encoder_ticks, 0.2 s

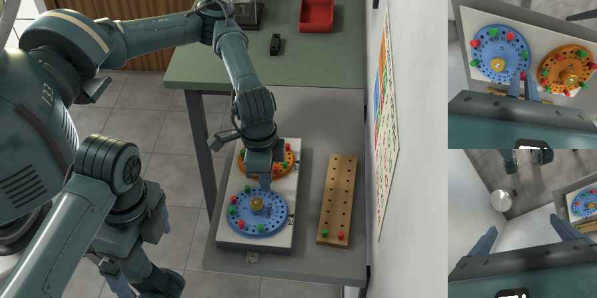R joints 102 34 -79 119 -73 100 -92, 344 -92 247, 0 0 -100, 0 100 0, 110. L joints 69 56 -76 115 -105 91 -112, 419 234 74, 6 1 -100, -19 98 0, 11. Torso joints 413. Base. Camera 653 -405 885, -31 62 -72, 93 36 -9
3205,2433,1147,3401,1218,3188,996,110,2834,2683,1186,3358,853,3081,779,11,413,0,0,2048

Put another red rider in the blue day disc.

3205,2433,1147,3401,1218,3188,996,110,2832,2683,1185,3357,851,3079,779,7,413,0,0,2048
